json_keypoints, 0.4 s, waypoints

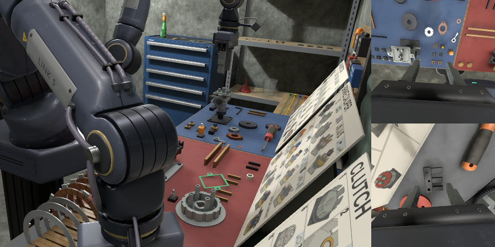R 530 -464 58, 0 1 -100, -74 -67 0, 59. L 380 330 224, 0 0 -100, 0 -100 0, 60. Base. Camera 687 -714 411, -36 87 -34, 91 40 8
{"right": {"points": [530.6, -465.4, 177.6, 559.8, -438.0, 57.8, 500.8, -490.9, 57.5]}, "left": {"points": [379.7, 330.6, 344.0, 380.2, 290.4, 224.1, 379.9, 370.3, 223.9]}, "base": [0.0, 0.0, 0.000]}

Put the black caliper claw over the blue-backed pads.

{"right": {"points": [533.0, -467.4, 161.6, 562.4, -440.8, 41.7, 503.3, -493.5, 41.6]}, "left": {"points": [379.4, 331.0, 344.0, 379.9, 290.9, 224.1, 379.6, 370.8, 224.0]}, "base": [0.1, 0.0, 0.000]}
